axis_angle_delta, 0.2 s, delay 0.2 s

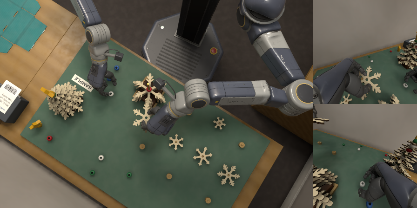R 484 -156 67, 9 41 -91, 99 -12 5, 20, tips 15 23 124, 15 72 126, 6 43 74, -10 40 66, -22 39 59. L 536 35 210, 2 -43 -90, -100 6 -5, 14, tips 15 -25 124, 16 -64 126, 6 -44 68, -10 -41 61, -22 -40 55. Base. Camera 582 96 1173, -11 -5 -99, -44 90 0

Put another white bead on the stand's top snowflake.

right position: 0.0 0.0 -0.1; rotation: -0.59 0.20 -0.78 0.1; gripper: 2.0; thumb: 0.0 0.0 0.0; index: 0.0 -0.1 0.0; middle: 0.0 0.0 0.0; ring: 0.0 0.0 0.0; little: 0.1 0.0 -0.1
left position: -6.9 -1.7 3.6; rotation: 0.03 0.04 -1.00 2.7; gripper: 0.0; thumb: 0.2 -0.4 0.0; index: 0.0 0.5 -0.2; middle: 0.0 0.0 0.0; ring: 0.0 0.0 0.1; little: 0.0 0.0 0.0
base: 0.0 0.0 0.0
